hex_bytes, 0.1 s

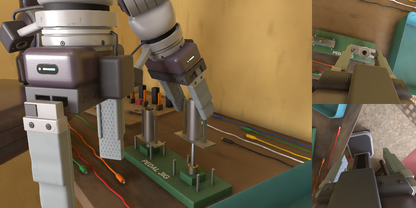R -69 134 255, 0 100 0, -29 0 -96, 94. L 66 133 490, 41 86 31, 61 0 -80, 59. Base. Camera 304, 0 25 97, 100 1 0

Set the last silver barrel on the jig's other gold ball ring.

8008008008008008000007AA800891800800800795800800800
